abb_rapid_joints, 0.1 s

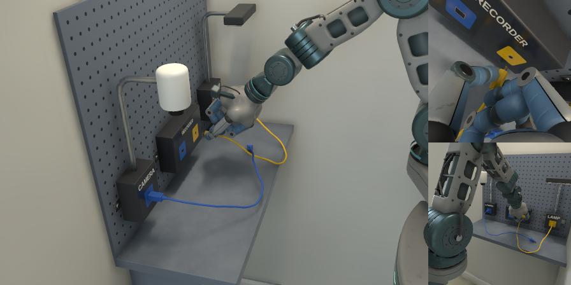R joints 66 -61 15 119 -5 2 85, 640 -172 928, 69 2 -72, 3 -100 0, 11, tips 0 -15 158, -14 0 131, 0 15 161, 23 0 97. Torso joints 536. Base. Camera 208 717 1464, 38 -78 -50, -91 -40 -7
MoveAbsJ [65.9,-60.6,15.1,119.3,-4.7,1.9,85.2], vmax, fine, tool0;
g_MoveTo 10.5;
Set_thumb [0.0,-14.7,158.2];
Set_index [-14.1,0.0,131.0];
Set_middle [0.0,14.8,160.5];
Set_ring [22.9,0.0,97.0];
Set_torso [536.2];
Set_base [0.0,0.0,0.0];

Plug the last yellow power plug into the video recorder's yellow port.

MoveAbsJ [65.8,-60.5,15.3,119.0,-4.8,1.9,85.2], vmax, fine, tool0;
g_MoveTo 0.0;
Set_thumb [0.0,-11.0,156.3];
Set_index [-16.9,0.0,128.7];
Set_middle [0.0,7.9,157.7];
Set_ring [23.3,0.0,98.8];
